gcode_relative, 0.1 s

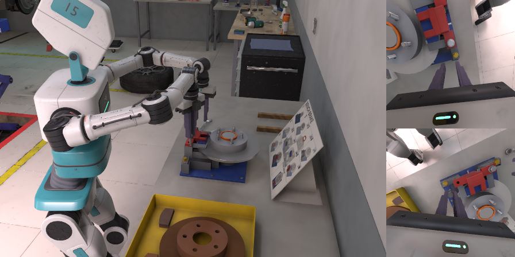R 469 61 185, 1 0 -100, 71 71 0, 16. L 529 284 149, 0 0 -100, -94 35 0, 32. Base. Camera 409 -1257 909, 5 88 -47, 100 -5 0

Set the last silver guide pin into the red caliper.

T1 G91 G1 X-1.7 Y9.1 Z-0.2 A-0.1 B-0.2 C4.2 S0.0
T2 G91 G1 X-0.2 Y7.6 Z-5.6 A0.1 B-0.1 C8.9 S32.5
